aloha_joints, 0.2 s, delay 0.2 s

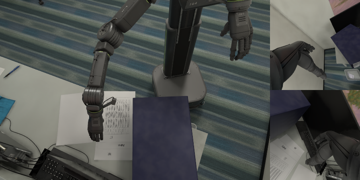R joints 38 57 -24 57 56 -57 -10, 562 -590 278, -8 -14 -99, 99 -14 -6, 65, tips 12 0 104, 18 78 105, 3 78 105, -11 78 103, -23 78 91. L joints 144 4 -113 93 107 -68 82, 475 -78 618, 0 0 -100, -100 0 0, 81, tips 13 10 103, 18 -89 104, 3 -90 105, -11 -90 102, -24 -88 86. Torso joints 885. Camera 853 -400 1181, -45 0 -89, 17 98 -9
[2.510, 0.067, -1.976, 1.616, 1.868, -1.189, 1.432, 1.00, 0.013, 0.010, 0.103, 0.018, -0.089, 0.104, 0.003, -0.090, 0.105, -0.011, -0.090, 0.102, -0.024, -0.088, 0.086, 0.666, 0.993, -0.417, 0.999, 0.969, -0.986, -0.169, 0.81, 0.012, 0.000, 0.104, 0.018, 0.078, 0.105, 0.003, 0.078, 0.105, -0.011, 0.078, 0.103, -0.023, 0.078, 0.091, 0.885]

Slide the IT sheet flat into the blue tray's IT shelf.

[2.510, 0.068, -1.976, 1.617, 1.867, -1.189, 1.432, 1.00, 0.013, 0.010, 0.103, 0.018, -0.089, 0.104, 0.003, -0.090, 0.105, -0.011, -0.090, 0.102, -0.024, -0.088, 0.086, 0.368, 1.129, -0.640, 1.216, 0.395, -0.934, -0.236, 0.82, 0.012, 0.000, 0.104, 0.018, 0.078, 0.105, 0.003, 0.078, 0.105, -0.011, 0.078, 0.102, -0.023, 0.079, 0.091, 0.885]
